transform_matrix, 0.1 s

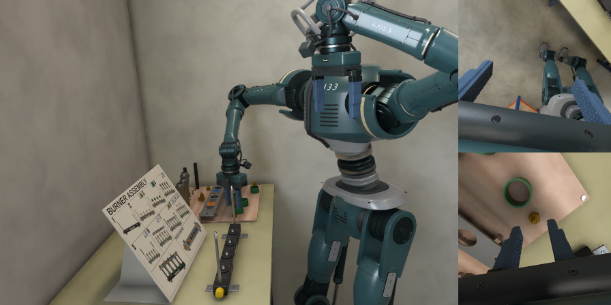R 293 -327 56, 0 -1 -100, -52 86 0, 35. L 290 308 475, 1 0 -100, 0 -100 0, 110. Base. Camera 842 1045 615, -36 -90 -24, -92 39 -8
right matrix: -0.856 -0.517 0.001 0.293 -0.517 0.856 -0.005 -0.327 0.002 -0.005 -1.000 0.056; gripper: 0.035
left matrix: 1.000 0.002 0.005 0.290 0.002 -1.000 0.003 0.308 0.005 -0.003 -1.000 0.475; gripper: 0.110
base: 0.000 0.000 0.000

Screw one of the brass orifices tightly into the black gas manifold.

right matrix: -0.858 -0.513 0.001 0.293 -0.513 0.858 -0.004 -0.327 0.001 -0.004 -1.000 0.053
